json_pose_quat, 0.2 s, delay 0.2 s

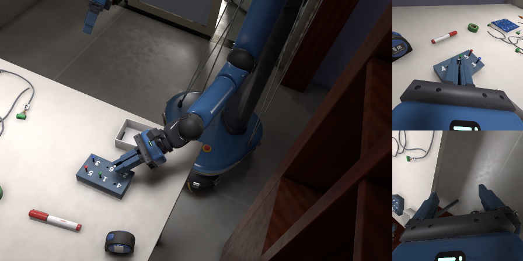R 611 -19 127, 41 28 -87, -10 -93 -35, 94. L 589 539 75, 90 16 -41, 18 -98 1, 8. Camera 654 1027 884, -30 -55 -78, -95 28 17
{"right": {"position": [0.611, -0.019, 0.127], "rotation": [0.164, -0.962, 0.086, -0.200], "gripper": 0.094}, "left": {"position": [0.589, 0.539, 0.075], "rotation": [0.046, -0.835, -0.080, -0.542], "gripper": 0.008}}

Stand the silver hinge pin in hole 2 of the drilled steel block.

{"right": {"position": [0.611, -0.020, 0.127]}, "left": {"position": [0.587, 0.538, 0.072], "rotation": [0.044, -0.835, -0.088, -0.542], "gripper": 0.006}}
